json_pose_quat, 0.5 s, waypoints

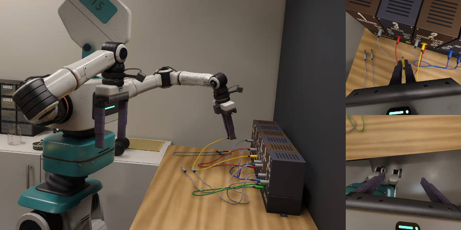R 279 -221 244, 0 0 -100, 0 -100 0, 128. L 512 477 145, 26 22 -94, 63 -78 -1, 10. Base. Camera 849 -1320 552, -32 93 -18, 94 34 6
{"right": {"position": [0.279, -0.221, 0.244], "rotation": [0.000, -1.000, 0.000, 0.000], "gripper": 0.128}, "left": {"position": [0.512, 0.477, 0.145], "rotation": [0.060, -0.929, -0.328, -0.162], "gripper": 0.010}, "base": [0.000, 0.000, 0.000]}

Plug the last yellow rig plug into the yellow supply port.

{"right": {"position": [0.280, -0.221, 0.244]}, "left": {"position": [0.573, 0.508, 0.061], "rotation": [0.023, -0.977, -0.122, -0.173], "gripper": 0.000}}
